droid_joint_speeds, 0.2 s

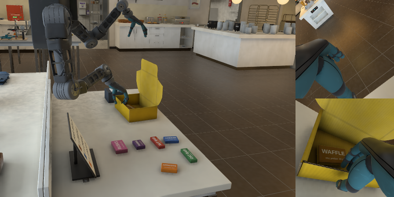R joints 3 10 -58 105 -25 -83 66, 355 23 66, -2 -1 -100, 99 -11 -1, 30, tips 15 24 124, 21 69 125, 4 70 125, -13 70 122. L joints 30 47 -1 121 48 -103 23, 507 355 440, 0 0 -100, -100 0 0, 96, tips 15 12 123, 21 -106 124, 4 -106 125, -13 -107 122. Torso joints 494. Base. Camera 199 -1589 636, 19 93 -32, 98 -19 4

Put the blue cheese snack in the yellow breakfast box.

[0.00, -0.01, 0.01, 0.07, 0.01, -0.06, -0.04, 0.69, 0.000, 0.000, 0.000, 0.000, 0.000, 0.000, 0.000, 0.000, 0.000, 0.000, 0.000, 0.000, 0.00, 0.00, 0.00, 0.00, 0.00, 0.00, 0.00, 0.00, 0.000, 0.000, 0.000, 0.000, 0.000, 0.000, 0.000, 0.000, 0.000, 0.000, 0.000, 0.000, 0.000, 0.000, 0.000, 0.00]
